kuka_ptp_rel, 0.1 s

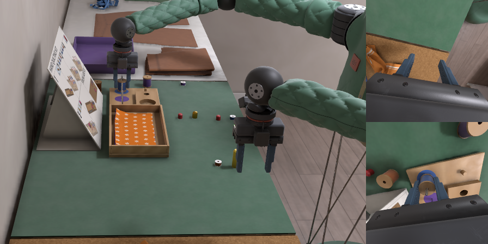R joints 91 57 -98 88 90 -82 -52, 847 -455 42, 0 0 -100, -99 11 0, 33. L joints 98 73 -91 118 -85 94 -52, 650 429 183, 0 0 -100, -99 11 0, 59. Torso joints 575. Camera 1134 1622 891, -22 -88 -43, -97 22 6

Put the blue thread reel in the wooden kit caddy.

R: PTP_REL {A1 -0.18, A2 -0.04, A3 0.00, A4 -0.10, A5 -0.08, A6 0.16, A7 -0.05}
R: GRIP(0.3)
